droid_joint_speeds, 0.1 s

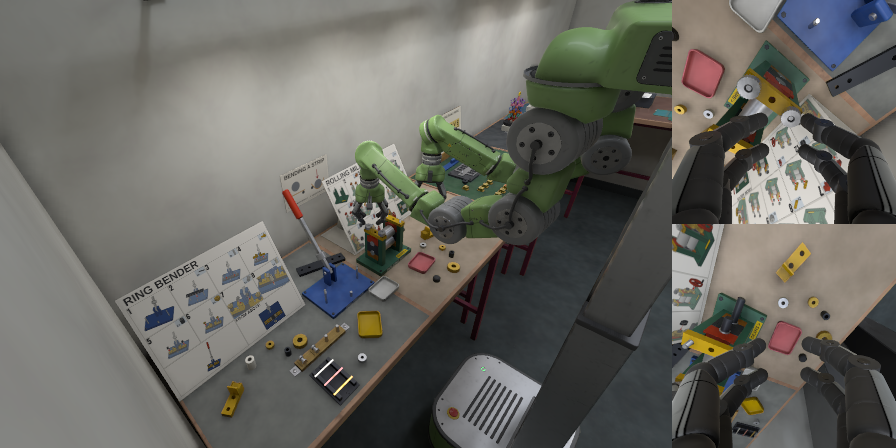R joints -19 -12 58 70 82 -161 -115, 442 -36 201, -8 13 -99, -87 -50 0, 36, tips 18 -26 146, 18 26 147, -18 26 147, -18 -26 146. L joints -5 3 44 65 137 135 -5, 558 125 185, 10 -13 -99, 79 61 0, 33, tips 19 24 146, 18 -24 147, -18 -24 146, -18 24 146. Torso joints 839. Base. Camera -63 849 841, 61 -55 -58, -71 -71 -7

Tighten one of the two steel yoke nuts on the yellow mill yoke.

[0.00, 0.00, 0.00, 0.00, 0.00, 0.00, 0.00, 0.71, 0.000, 0.000, 0.000, 0.000, 0.000, 0.000, 0.000, 0.000, 0.000, 0.000, 0.000, 0.000, -0.04, 0.19, -0.22, 0.07, -0.14, -0.08, 1.31, 0.74, 0.000, 0.000, 0.000, 0.000, 0.000, 0.000, 0.000, 0.000, 0.000, 0.000, 0.000, 0.000, 0.000, 0.000, 0.000, 0.00]
